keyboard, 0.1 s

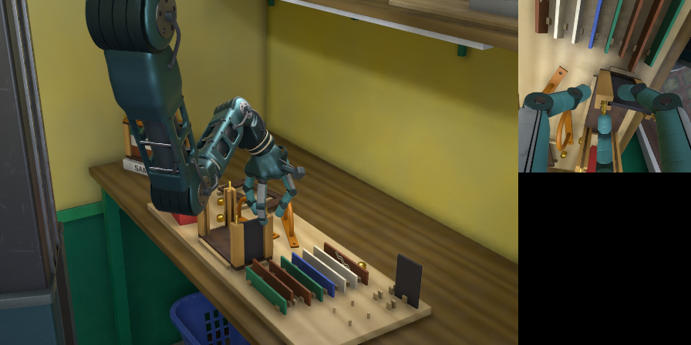R 12 671 1348, 0 100 0, -96 0 -29, 39, tips 0 -28 153, 24 14 153, -24 14 153. Base. Camera 813, 0 39 92, 100 1 0

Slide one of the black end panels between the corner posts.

> f3 x11 thumb 0 1 0 index -1 -1 0 middle 1 0 0
